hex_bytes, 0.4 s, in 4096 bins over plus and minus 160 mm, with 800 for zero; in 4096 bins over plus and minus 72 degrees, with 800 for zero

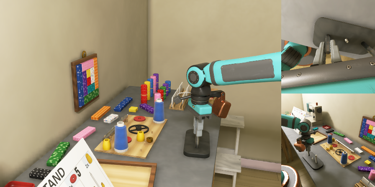R 216 488 1024, 0 100 0, -24 0 97, 13. Base. Camera 572, 0 31 95, 100 0 0

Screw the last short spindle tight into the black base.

8047FD8038007FCBB9FFF800800800
